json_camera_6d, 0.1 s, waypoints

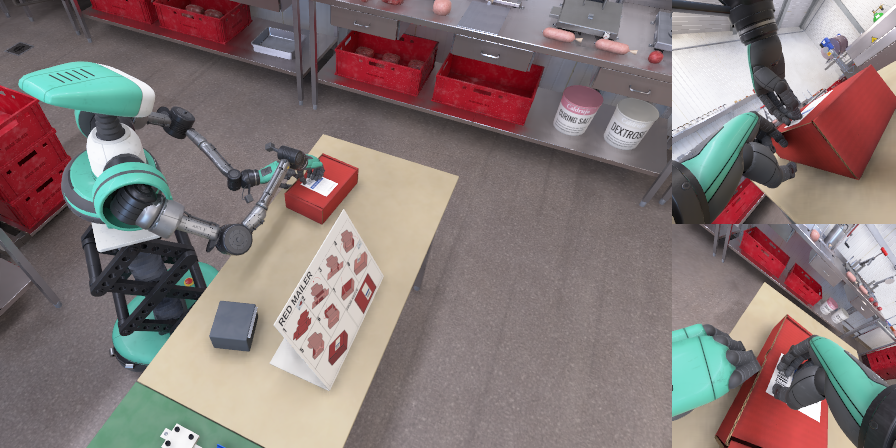R -105 -166 1746, -1 65 76, 55 -63 55, 20, tips 14 30 124, 21 65 125, 4 64 125, -13 65 122, -27 67 109. L -158 -156 1790, 67 28 69, -67 62 41, 15, tips 15 -26 124, 15 -67 125, 6 -44 74, -10 -40 66, -21 -39 60. Base. Camera 2119, 1 -64 -77
{"right": {"position": [-0.105, -0.166, 1.746], "rotation": [-0.837, -0.419, 0.352, 0.547, -0.631, 0.550], "gripper": 0.020, "thumb": [0.014, 0.030, 0.124], "index": [0.021, 0.065, 0.125], "middle": [0.004, 0.064, 0.125], "ring": [-0.013, 0.065, 0.122], "little": [-0.027, 0.067, 0.109]}, "left": {"position": [-0.158, -0.156, 1.790], "rotation": [0.312, 0.737, -0.600, -0.674, 0.616, 0.407], "gripper": 0.015, "thumb": [0.015, -0.026, 0.124], "index": [0.015, -0.067, 0.125], "middle": [0.006, -0.044, 0.074], "ring": [-0.010, -0.040, 0.066], "little": [-0.021, -0.039, 0.060]}, "base": [0.000, 0.000, 0.000]}

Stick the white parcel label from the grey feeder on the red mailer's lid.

{"right": {"position": [-0.108, -0.162, 1.751], "rotation": [-0.845, -0.416, 0.337, 0.535, -0.630, 0.563], "gripper": 0.022, "thumb": [0.016, 0.028, 0.124], "index": [0.020, 0.065, 0.126], "middle": [0.004, 0.066, 0.126], "ring": [-0.013, 0.065, 0.122], "little": [-0.027, 0.067, 0.109]}, "left": {"position": [-0.158, -0.156, 1.790], "rotation": [0.316, 0.738, -0.597, -0.672, 0.618, 0.407], "gripper": 0.015, "thumb": [0.015, -0.026, 0.124], "index": [0.016, -0.067, 0.125], "middle": [0.006, -0.044, 0.074], "ring": [-0.010, -0.040, 0.066], "little": [-0.021, -0.039, 0.060]}, "base": [0.000, 0.000, 0.001]}
